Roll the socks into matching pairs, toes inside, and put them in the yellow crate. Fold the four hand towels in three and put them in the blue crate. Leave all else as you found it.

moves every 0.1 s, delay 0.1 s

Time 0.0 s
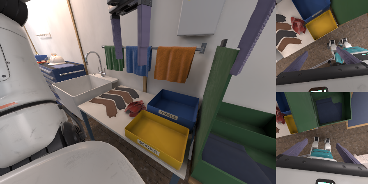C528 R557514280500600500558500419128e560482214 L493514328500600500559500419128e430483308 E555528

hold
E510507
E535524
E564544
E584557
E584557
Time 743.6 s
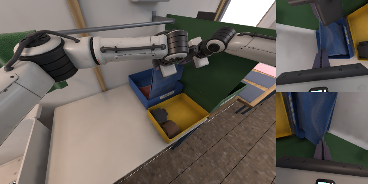C545 R567573388496569572466431564005e616529280 L527570366503567574534569436004e451526301 E500545

R494506512 L494507512
R495506511 L494506512
R494506511501500500500 L495506511501500500500
R494505511502500500500e492500507 L494506510
R494506511502500501500 L494507511501500501500
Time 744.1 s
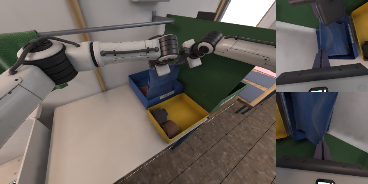C545 R564577394496569573466431564005e612531285 L523573373503567574534569436004e449529301 E500545

R494509512502500501500 L493510512502500501500e499503501
R493514513502500501500 L494513513502500501500e497504500
R493515514502500501500 L493514514502500501500
R493514514502500501500 L493515513502500501500
R493514513502500501500 L492515513
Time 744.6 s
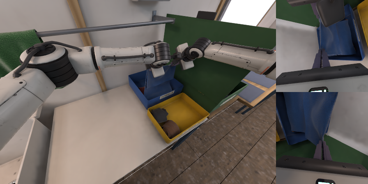C545 R560583401495567574467429562005e606533289 L520579380502565576533571438004e448531302 E500545

R493515513502500501500 L492515514502500501500
R492515514502500501500 L493515514
R493514514502500501500 L493514513502500501500
R493514513503500501500 L493514513502500501500
R493514513503500501500 L493514513503500501500
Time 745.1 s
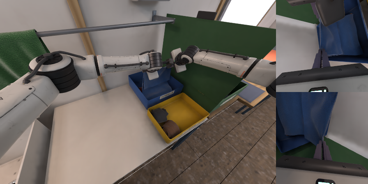C545 R556591409494565576468427560005e599539294 L515588387500563578532574440004e448537302 E500545

R493514513503500501500 L493514513503500501500
R493513513503500501500 L493514513502500501500
R493514513502500501500 L493513513502500501500
R493514513502500501500 L493514513503500501500
R493514513503500501500 L493514513503500501500
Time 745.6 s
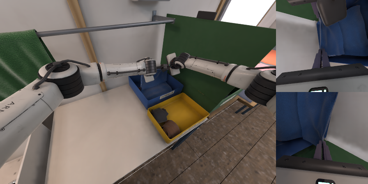C545 R552599416493562578469424557005e591545298 L511596395499560580530576443004e449542302 E500545

R493513512503501501500 L493513512502500501500
R496508508502501501500 L496508507
hold
hold
hold
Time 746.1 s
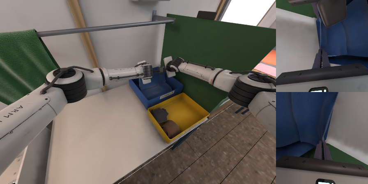C545 R549605421492559580471422555005e584549300 L509601400499558582529578445004e450546302 E500545

hold
hold
hold
R497498506502500501500 L497499505502500501500e502498500
R495498511503500502500 L494498510504500502500e503498500
R493498512504500502500 L494498512504500502500
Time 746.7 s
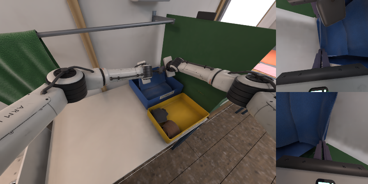C545 R548605423492558581471421554005e583550300 L508601401498556583529579447004e450546302 E500545

R493498512504500502500 L494499512503500502500
R494497512504500502500 L494499512503500502500
R495497511504500502500 L494498510504500502500
R499495503501500500500 L499495502502500500500
R503492494499500499500 L503492494499500499500
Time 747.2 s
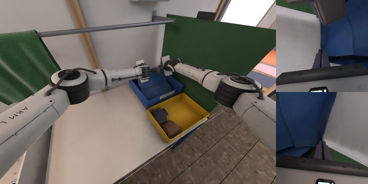C545 R545603428490553584474417549005e575552301 L505600407496552586526583451003e452547301 E500545

R506489491498500499500 L505490491497500499500
R506491490497500499500 L505491490496500498500
R506494488496500498500e515488498 L505494489496500498500
R506497487495500497500e512488498 L506497487496500498500
R507499486495500498500e512489498 L507498485495500498500
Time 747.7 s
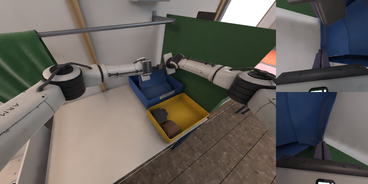C545 R548599423492558581471421554005e583547300 L507596401498557582529579446003e450544302 E500545

R506499486495500498500e512493497 L506498487495500498500
R504499492e507497498 L504499492
L501500498499500499500
hold
hold
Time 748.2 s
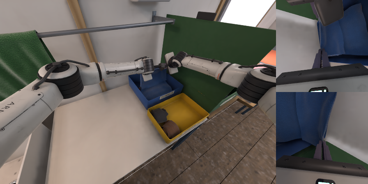C545 R550599419493562578469424558005e587544299 L510596397500561579531575442003e448542302 E500545

hold
hold
R500500499499500499500
hold
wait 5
R499500501
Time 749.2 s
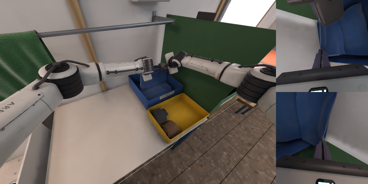C545 R550599418494563578469425558005e587544299 L510596397500561579531575442003e448542302 E500545

R496499506502500501500 L497498506502500501500
R494497511504500502500 L494497512504500502500
R494497514505500503500 L493497514505500503500
R493496514505500503500 L493497514505500503500
R494496513505500502500 L493497512505500502500
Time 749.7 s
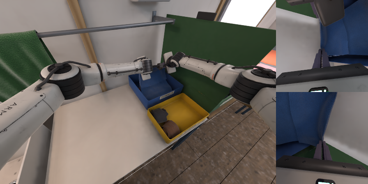C545 R548598423492558581472421554005e583545300 L507594402498557582528579446003e449543302 E500545

R494497512504500501500 L494496511504500502500
R494497511503500502500 L494496511503500502500
R494496510503500502500 L495497509503500501500
R497497507503500501500 L497498506
hold
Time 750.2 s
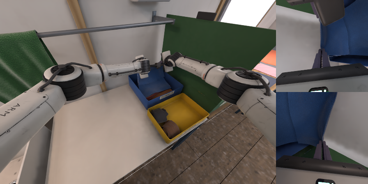C545 R544596429490553584474417549005e575548302 L504593408497551586526583451003e450544302 E500545

hold
hold
hold
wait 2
R502501496499500499500 L502502496498500500500
R505503492496500498500 L504504491496500498500
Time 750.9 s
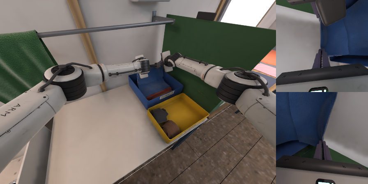C545 R544596429490553584474417549005e575548302 L504593408497552586526583451003e450544302 E500545

R506503490495500498500 L505504489496500497500
R505504489495500498500 L505505490495500497500
R505506489495500497500 L506507490494500498500
R506507490494500497500 L506509489494500497500
R506507489494500497500 L506509489494500497500e499499500
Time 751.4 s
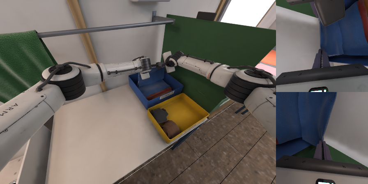C545 R548599423493561579470423556005e580546301 L507596402499560580530577443003e449544302 E500545

R504507489494499497500 L505508490494500497500e499499500
R503505494496500498500 L504505494e500500500
Le501498500
hold
hold
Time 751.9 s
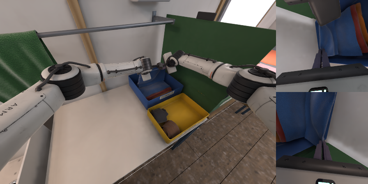C545 R549601420495566575467428561005e581545301 L509599399501564576533572439003e449544302 E500545

hold
hold
R500500499499500499500
hold
hold
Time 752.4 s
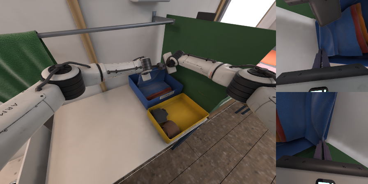C545 R549601420495566575467428562005e581545301 L509599399502564576533572439003e449543302 E500545

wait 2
R495496510504500502500 L495496509504500502500
R491494519508500504500 L490494518508500504500
R490499518508500504500 L490498519508500504500
R493503514507500503500 L493503514506500503500
R497504507503500501500 L497505506502500501500
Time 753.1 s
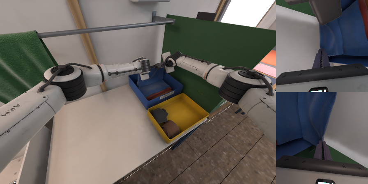C545 R547600425493561579470423556005e576548302 L506598404499559581530577444003e450545302 E500545

R500506501498500499500 L500506500499500499500
R501506498497500498500 L501507497497500498500
R501507497497500498500 L501507497496500498500
hold
hold
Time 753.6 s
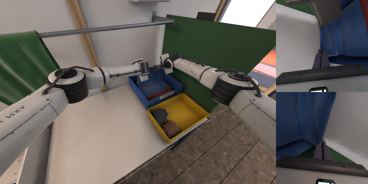C545 R546604427493561579469423556005e571550302 L505601405500559580530577444003e451547301 E500545

R500500500
hold
hold
R503503494498500500500 L503503494499500499500
R506506487497500499500 L506506488497500499500
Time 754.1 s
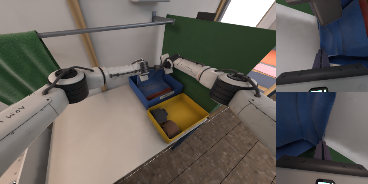C545 R546604427493561579469424557005e571550302 L505602405500560580530576443003e451547301 E500545

R509506485497500498500 L507507486497500499500
R508506486497500498500 L508507486497500498500
R508508484496500498500e519494495 L508509484496500498500
R509510482496500498500e520492494 L509510482495500498500
R511510481495500498500e518497495 L510511481496500498500
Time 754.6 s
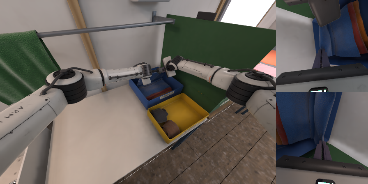C545 R550608418495566575467428561005e582548300 L510606397502565576533572438003e449547302 E500545

R510510481495500498500e516498495 L510511481496500498500
R510514480494500497500 L509514481494500497500
R510515480493500496500 L510517480492500496500
R510516480492499496500 L510518480492500496500
R511517480492500496500 L511517480493500497500e502504499
